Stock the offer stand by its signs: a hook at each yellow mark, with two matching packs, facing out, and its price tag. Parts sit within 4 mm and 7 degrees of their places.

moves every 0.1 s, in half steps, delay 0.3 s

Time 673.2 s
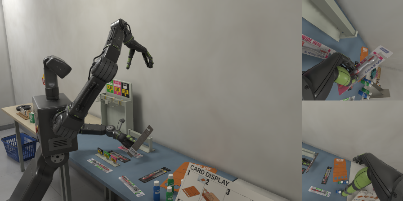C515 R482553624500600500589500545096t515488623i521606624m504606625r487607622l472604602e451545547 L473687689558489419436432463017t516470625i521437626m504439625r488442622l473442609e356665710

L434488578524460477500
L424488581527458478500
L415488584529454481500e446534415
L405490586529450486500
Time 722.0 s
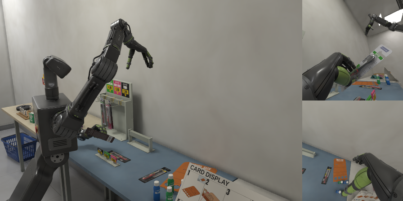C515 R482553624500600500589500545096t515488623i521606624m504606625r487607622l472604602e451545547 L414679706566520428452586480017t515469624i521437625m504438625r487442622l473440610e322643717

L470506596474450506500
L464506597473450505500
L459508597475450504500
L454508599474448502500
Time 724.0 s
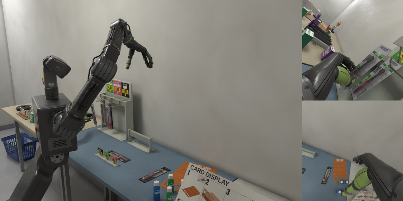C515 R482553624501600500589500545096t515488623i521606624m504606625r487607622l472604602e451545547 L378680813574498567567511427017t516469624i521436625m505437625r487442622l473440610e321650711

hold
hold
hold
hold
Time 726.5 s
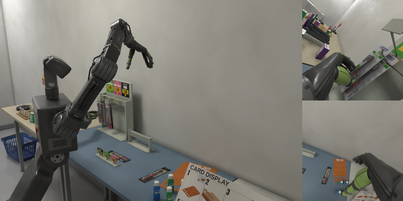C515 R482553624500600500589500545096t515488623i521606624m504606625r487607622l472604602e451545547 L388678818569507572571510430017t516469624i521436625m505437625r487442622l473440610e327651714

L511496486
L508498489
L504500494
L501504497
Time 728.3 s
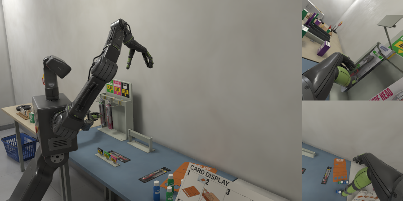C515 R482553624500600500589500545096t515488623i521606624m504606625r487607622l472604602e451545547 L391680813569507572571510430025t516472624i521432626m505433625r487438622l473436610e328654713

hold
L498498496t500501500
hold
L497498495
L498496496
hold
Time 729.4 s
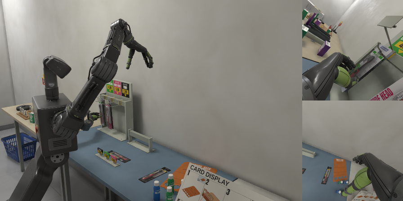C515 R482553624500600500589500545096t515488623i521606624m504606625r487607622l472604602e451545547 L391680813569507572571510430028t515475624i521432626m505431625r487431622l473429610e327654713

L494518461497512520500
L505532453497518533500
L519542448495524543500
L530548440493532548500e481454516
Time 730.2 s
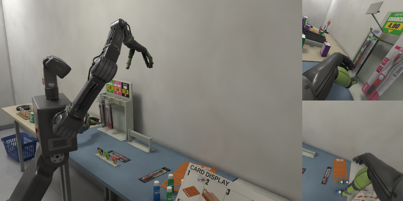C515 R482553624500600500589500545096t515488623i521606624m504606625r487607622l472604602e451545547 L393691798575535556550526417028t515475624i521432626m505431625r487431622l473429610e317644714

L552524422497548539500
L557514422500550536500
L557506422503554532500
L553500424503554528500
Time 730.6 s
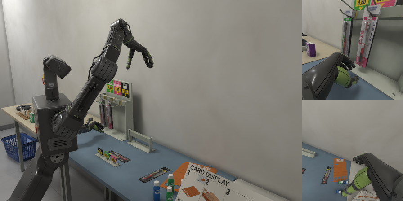C515 R482553624500600500589500545096t515488623i521606624m504606625r487607622l472604602e451545547 L401701784573560533516533407028t515475624i521432626m505431625r487431622l473429610e317635718

L554496426505554524500
L552494426508556521500
L549492428511556517500
L547490429513556513500
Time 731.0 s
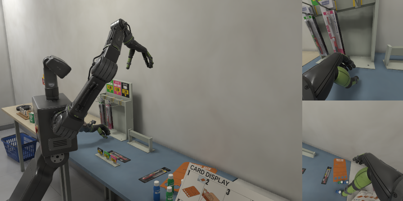C515 R482553624500600500589500545096t515488623i521606624m504606625r487607622l472604602e451545547 L414705764561579504465531411028t515475624i521432626m505431625r487431622l473429610e320628722

L545492430514556511500
L542492432516558510500
L537492436515556508500
L535494440516554505500
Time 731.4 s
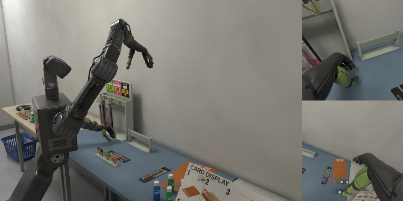C515 R482553624500600500589500545096t515488623i521606624m504606625r487607622l472604602e451545547 L425704748547587487429529436028t515475624i521432626m505431625r487431622l473429610e324628724

L532496444518552504500e528528502
L530494444520554503500e530522503
L527494446520554503500
L521496449517552503500
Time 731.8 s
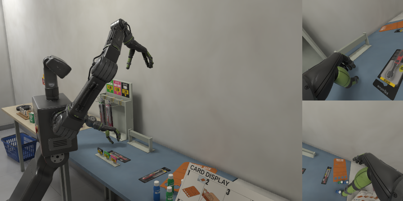C515 R482553624500600500589500545096t515488623i521606624m504606625r487607622l472604602e451545547 L432704734534592480408529475028t515475624i521432626m505431625r487431622l473429610e329632724

L519496450519552502500
L519494453519554502500
L515494454518554500500
L514494457519556497500
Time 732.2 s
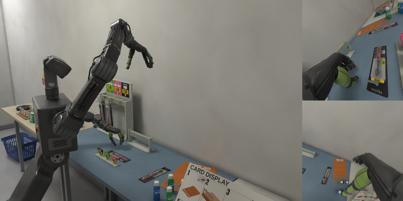C515 R482553624500600500589500545096t515488623i521606624m504606625r487607622l472604602e451545547 L438704723524595481406527518028t515475624i521432626m505431625r487431622l473429610e336637725

L512494458519556497500
L512492458517558498500
L509492460518560500500
L506494463517560498500
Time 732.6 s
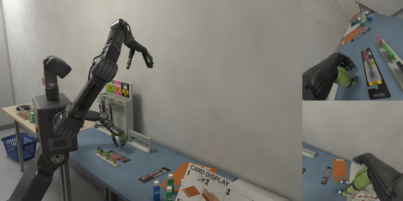C515 R482553624500600500589500545096t515488623i521606624m504606625r487607622l472604602e451545547 L442703714518597487422522559028t515475624i521432626m505431625r487431622l473429610e345643724

L506494463515562499500e561502496
L504494469515562499500e563498497
L502494472513564500500e563498493
L501496475512564501500
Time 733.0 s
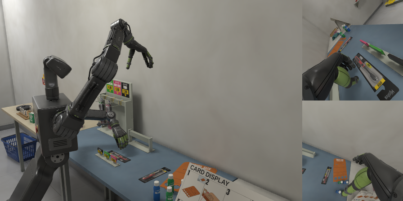C515 R482553624500600500589500545096t515488623i521606624m504606625r487607622l472604602e451545547 L444702705515599492457514589028t515475624i521432626m505431625r487431622l473429610e357646724

L502496477512564501500
L499496480513562503500
L496496484512564505500
L497494486509562509500
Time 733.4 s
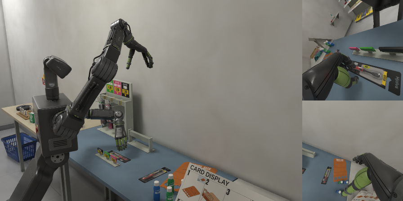C515 R482553624500600500589500545096t515488623i521606624m504606625r487607622l472604602e450545547 L444702700513599495498506600028t515475624i521432626m505431625r487431622l473429610e370645722

L497494490507560510500
L498494492507552510500e552482483
L497494495505542509500e545470491
L498494496503526505500
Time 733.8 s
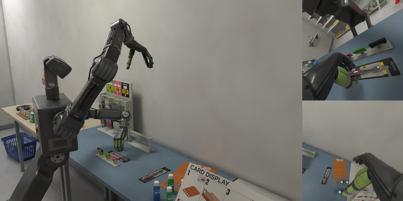C515 R482553624500600500589500545096t515488623i521606624m504606625r487607622l472604602e450545547 L444701697508600497545499589028t515475624i521432626m505431625r487431622l473429610e384644718

L499496498502514504500e518486495
L497498499501506502500
hold
hold
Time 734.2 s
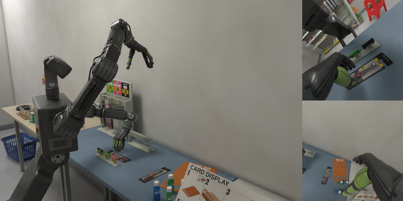C515 R483553624500600500589500545096t515488623i521606624m504606625r487607622l472604602e450545547 L444700696501600499575500567028t515475624i521432626m505431625r487431622l473429610e393640716

hold
hold
hold
L499500498
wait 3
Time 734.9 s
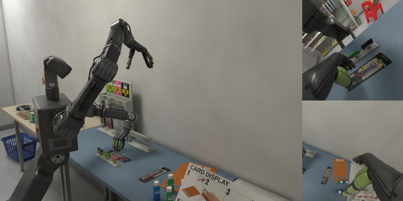C515 R483553624500600500589500545096t515488623i521606624m504606625r487607622l472604602e450545547 L444700696500600500576500565028t515475624i521432626m505431625r487431622l473429610e394639716

L496506497t500502500i500498500m499498500r500498500l500498500
L496518496498502501500
L496534496
L496544496
L496540497
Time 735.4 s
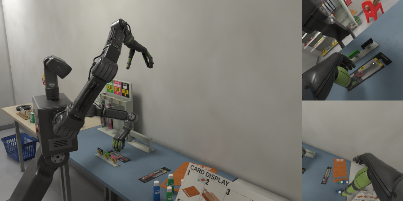C515 R483553624500600500589500545096t515488623i521606624m504606625r487607622l472604602e450545547 L444701696500600500576500565029t515475624i521432626m504431625r487431622l473429610e393639716

L499526498
L499510498
hold
hold
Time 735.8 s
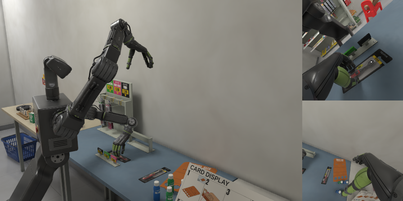C515 R483553624500600500589500545096t515488623i521606624m504606625r487607622l472604602e450545547 L443710695499600499577501564032t515477624i521430626m504429625r487429622l473428610e394643713

Lt500495500i500506500m500505500r500505500l499504500
hold
Li500506500m500505500r500505500l500505500
Lt500496500i500506500m500505500r500505500l500506500
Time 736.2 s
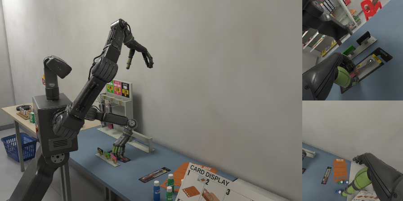C515 R482553624500600500589500545096t515488623i521606624m504606625r487607622l472604602e450545547 L443711695500600499577501564032t515476624i521430626m504430625r487429622l473428610e394644713

Li500506500m500505500r500505500l500506500
Lt500496500i500506500m500506500r500505500l500506500
Lt500501500i500501499m500506500r500505500l500506500
Lm500506500r500505500l500506500
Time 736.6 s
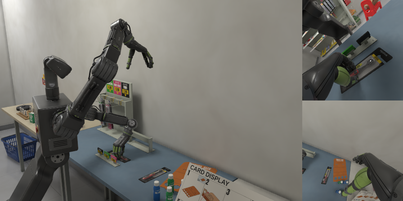C515 R483553624500600500589500545096t515488623i521606624m504606625r487607622l472604602e450545547 L443711695500600499577501564020t515471624i521437626m504436625r487435622l472434610e394644713

Lt500495499i499505499m500501499r500507500l500506500
Lt501489498i499507499
Lt501485496i499508498m501500498
Lt501485496m501503499
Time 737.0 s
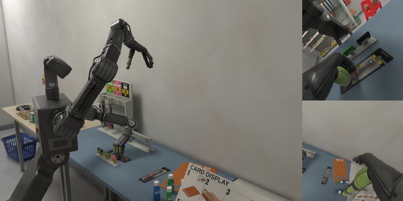C515 R482553624500600500589500545096t515488623i521606624m504606625r487607622l472604602e450545547 L443711695500600499577501564017t515473625i521440625m503442626r487442622l472442610e394643713

Lr501503499
Lt501487497i500508498r501504498
Lm500502499
Lr500503499
hold
Lt500488497i500507498m500501500r500502499
L498490501t500490498i500506498
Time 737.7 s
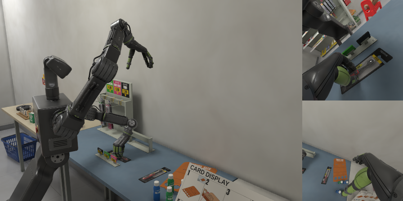C515 R483553624500600500589500545096t515488623i521606624m504606625r487607622l472604602e450545547 L443711695500600499577501564014t515471625i521442626m504442625r487445622l472445610e394643713

L497480504502500499500t500492498i500505498m499500500
L491470518510504497500t500493498i500504498r500501500
L484464535521510496500t500494498m500500499r500499500
L475462553533514494500t500495499
L467462568542514494500i499504499e470460533
L461464578546514494500t501496499m500501500
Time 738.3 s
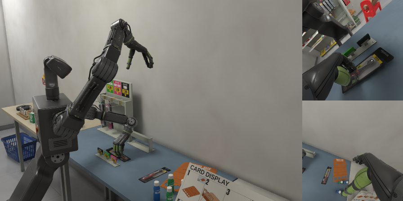C515 R483553624500600500589500545096t515488623i521606624m504606625r487607622l472604602e450545547 L443709696500600500577500564015t515471625i521441626m504441625r487446622l472445610e393642715

L457466580546514494500
L456472576547512496500
L454476573547510496500
L456478567543510496500
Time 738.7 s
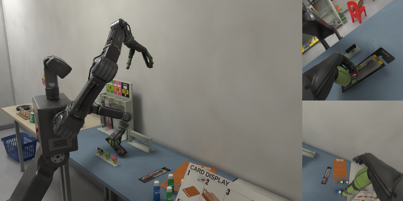C515 R482553624500600500589500545096t515488623i521606624m504606625r487607622l472604602e450545547 L436700713506595530583478551016t515472625i521441626m504441625r487445622l472445610e386634722

L456480563541510497500
L455484557541510497500
L456486551539510498500
L459490548536512500500
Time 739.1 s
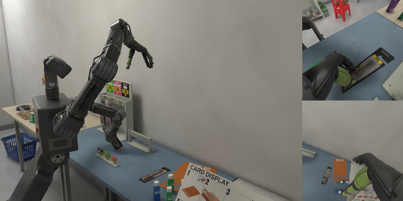C515 R482553624500600500589500545096t515488623i521606624m504606625r487607622l472604602e451545547 L427694730513579560586461532016t515472624i521441626m504441625r487445622l472445610e376629727

L460490545535512503500
L460490540533514503500i500503499
L463492537531516504500
L467492532530516505500
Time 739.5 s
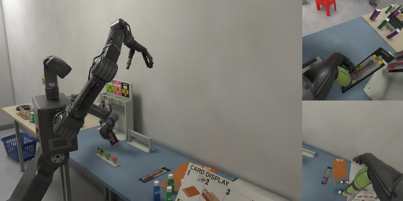C515 R482553624500600500589500545096t515488623i521606624m504606625r487607622l472604602e451545547 L418691743521559578587453512016t515472624i521441626m504441625r487445622l472445610e367627729

L469492531529518508500
L470490529527518509500
L472490525527520509500
L473490522527520509500
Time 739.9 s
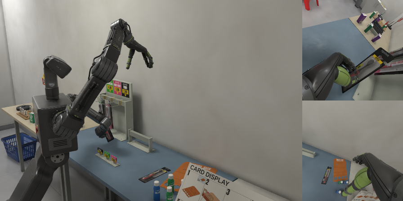C515 R482553624500600500589500545096t515488623i521606624m504606625r487607622l472604602e451545547 L410689752529540587589455491016t515472624i521441626m504441625r487445622l472445610e360627730

L477490521525520510500e485494501
L480490519526522512500
L484488517524524512500
L486488516524524512500
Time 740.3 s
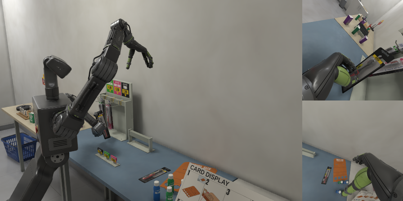C515 R482553624500600500589500545096t515488623i521606624m504606625r487607622l472604602e451545547 L405687759540524588589466469016t515472624i521441626m504441625r487445622l472445610e354626730

L487488513524522512500
L488486513524524512500
L495486512522526513500e471502497
L504484512524526512500e473506496
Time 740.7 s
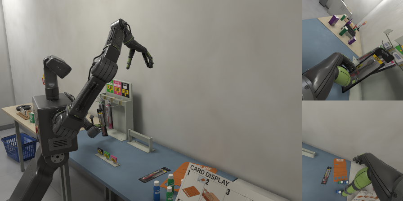C515 R482553624500600500589500545096t515488623i521606624m504606625r487607622l472604602e451545547 L402684763554512583584481448016t515472624i521441626m504441625r487445622l472445610e350625731

L513480516524524512500e480504497
L530482528519516506500e497504499
L545484540511508499500
L554488544505502497500
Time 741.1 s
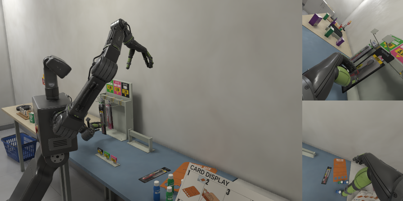C515 R482553624500600500589500545096t515488623i521606624m504606625r487607622l472604602e451545547 L401681766568504573573500432016t515472624i521441626m504441625r487445622l472445610e345625730

L554492544504500498500
L548494543503500496500
L543494536
L533494526
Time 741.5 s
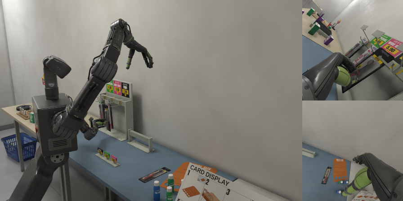C515 R482553624500600500589500545096t515488623i521606624m504606625r487607622l472604602e451545547 L411679774574499567567508426016t515472624i521441626m504441625r487445622l472445610e347627730

L519496515
L507496505
hold
hold
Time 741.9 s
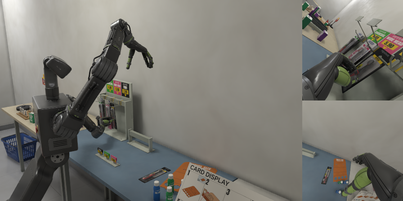C515 R482553624500600500589500545096t515488623i521606624m504606625r487607622l472604602e451545547 L421678783574497567567508426016t515472624i521441626m504441625r487445622l472445610e354629730

L499496498
hold
L499496498500498500500
L501494497498498501500
L504490496496498500500
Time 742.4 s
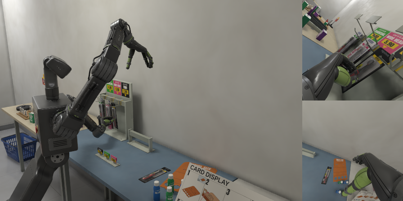C515 R482553624500600500589500545096t515488623i521606624m504606625r487607622l472604602e451545547 L422678784574497567567508426016t515472624i521441626m504441625r487445622l472445610e355629730

L506488495492496502500
L506488495492496502500
L503490496494496501500
L503492496
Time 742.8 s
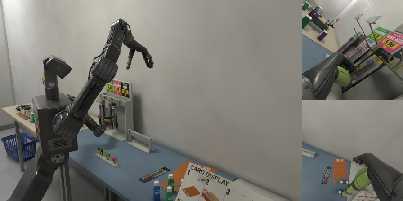C515 R482553624500600500589500545096t515488623i521606624m504606625r487607622l472604602e451545547 L422677784573499569568506427016t515472624i521441626m504441625r487445622l472445610e355628730

L505494493
L510496488
L515496481
L518496478
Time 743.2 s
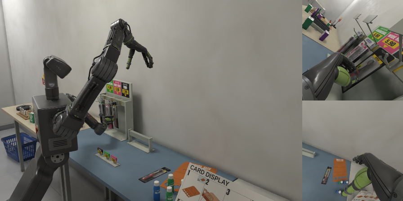C515 R482553624500600500589500545096t515488623i521606624m504606625r487607622l472604602e451545547 L423676783571503570570504429016t515472624i521441626m504441625r487445622l472445610e355627730

L519496475
L516498478
L510498484
L506500490
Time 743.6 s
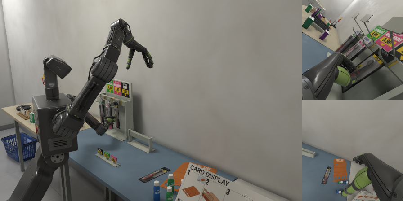C515 R482553624500600500589500545096t515488623i521606624m504606625r487607622l472604602e451545547 L427676780571503570570504429016t515472624i521441626m504441625r487445622l472445610e357628730

L502502495
L499504498e509496500
L497506499
L500502500
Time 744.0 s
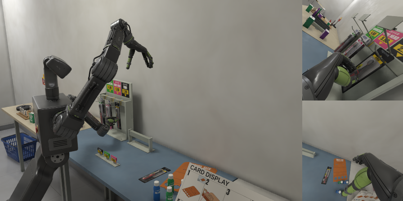C515 R482553624500600500589500545096t515488623i521606624m504606625r487607622l472604602e451545547 L429676777571503570570504429016t515472624i521441626m504441625r487445622l472445610e359629730

hold
hold
hold
Lt500498500i500502500
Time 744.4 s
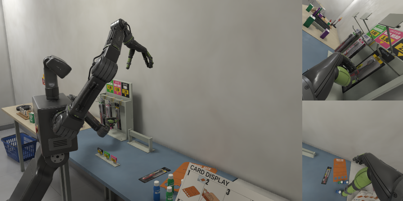C515 R482553624500600500589500545096t515488623i521606624m504606625r487607622l472604602e451545547 L429678778571502570570504429016t515472624i521441626m504441625r487445622l472445610e361629730

Lt499500500i500501500m500501500
L498498496t500502500i500498500m500498500r500498500l500498500
Lt500504500i500496500m500495500r500495500l500495500
Lt500506499i500489499m500491500r500492499l499489500
Lt500503500i500492499r500491500l500489500
Lt500499500r500491500
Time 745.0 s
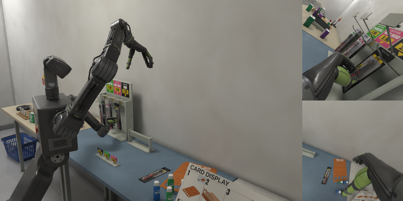C515 R482553624500600500589500545096t515488623i521606624m504606625r487607622l472604602e451545547 L429678778571503570570504429018t515473625i521440626m504441625r487445622l472445610e361629730

Li499500500l501494500
Li500501500
hold
hold
